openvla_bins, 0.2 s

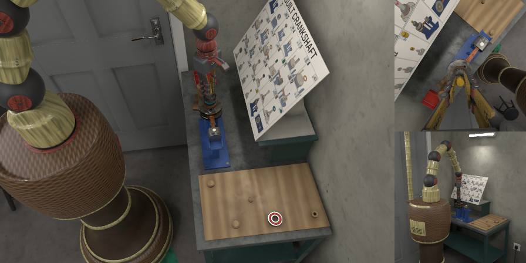R 45 -156 1113, 7 57 82, -71 61 -36, 21. Base. Camera 1096, -7 -57 -82

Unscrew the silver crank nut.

128 127 128 123 80 62 30 128 128 128
